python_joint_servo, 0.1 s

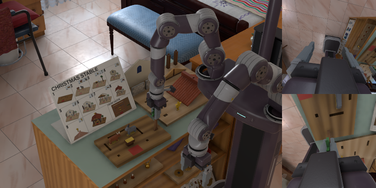R joints 37 14 68 97 -21 1 -12, 251 -337 120, -1 0 -100, -8 -100 1, 11. L joints -6 44 -5 97 0 44 6, 510 144 293, 0 0 -100, 0 -100 0, 94. Torso joints 829. Base. Camera 1380 829 1523, -52 -59 -62, -75 66 0
right.servo_j([0.654, 0.252, 1.180, 1.691, -0.371, 0.023, -0.206])
right.gripper.move(0.011)
left.servo_j([-0.098, 0.770, -0.087, 1.690, 0.001, 0.769, 0.097])
left.gripper.move(0.094)
torso.move(0.829)
base.move(0.000, 0.000, 0.000)

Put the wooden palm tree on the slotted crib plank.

right.servo_j([0.652, 0.249, 1.199, 1.673, -0.372, 0.025, -0.203])
right.gripper.move(0.030)
left.servo_j([-0.098, 0.769, -0.088, 1.690, 0.000, 0.770, 0.098])
